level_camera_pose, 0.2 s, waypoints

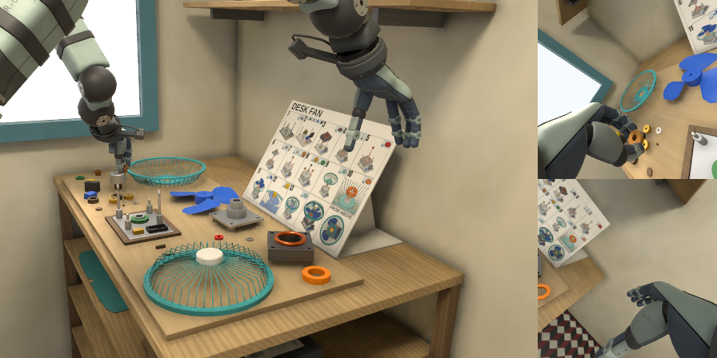R 159 157 704, 0 100 0, 86 0 52, 81, tips 13 -10 103, 18 89 104, 3 90 105, -11 90 102. L -329 334 1147, 0 98 20, 1 20 -98, 17, tips 12 -23 104, 20 -53 106, 5 -52 105, -9 -36 47. Base. Camera 469, 1 30 96, 100 -4 0
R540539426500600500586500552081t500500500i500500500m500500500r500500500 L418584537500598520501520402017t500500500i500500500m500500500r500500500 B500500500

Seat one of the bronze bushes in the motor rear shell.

L425583527500597523502523403002t501492498i499505499m500503499
